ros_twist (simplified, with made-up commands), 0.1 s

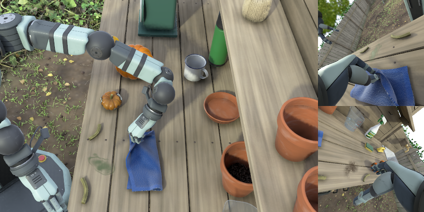R 581 2 1072, 0 0 -100, 100 0 0, 81, tips 13 -10 103, 18 89 104, 3 90 105, -11 90 102. L 531 342 940, 0 -2 -100, 6 100 -2, 0, tips 15 -29 105, 14 -42 105, 5 -38 53, -9 -36 47. Camera 1013 -95 1909, -43 47 -77, 71 71 5

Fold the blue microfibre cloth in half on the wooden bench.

right_twist: {linear: {x: 0.000, y: 0.000, z: 0.000}, angular: {x: 0.00, y: 0.00, z: 0.00}}
right_gripper: {position: 0.081}
right_thumb: {thumb_x: 0.000, thumb_y: 0.000, thumb_z: 0.000}
right_index: {index_x: 0.000, index_y: 0.000, index_z: 0.000}
right_middle: {middle_x: 0.000, middle_y: 0.000, middle_z: 0.000}
right_ring: {ring_x: 0.000, ring_y: 0.000, ring_z: 0.000}
left_twist: {linear: {x: -0.040, y: -0.007, z: 0.008}, angular: {x: 0.00, y: 0.00, z: 0.00}}
left_gripper: {position: 0.000}
left_thumb: {thumb_x: 0.000, thumb_y: 0.000, thumb_z: 0.000}
left_index: {index_x: 0.000, index_y: 0.000, index_z: 0.000}
left_middle: {middle_x: 0.000, middle_y: 0.000, middle_z: 0.000}
left_ring: {ring_x: 0.000, ring_y: 0.000, ring_z: 0.000}
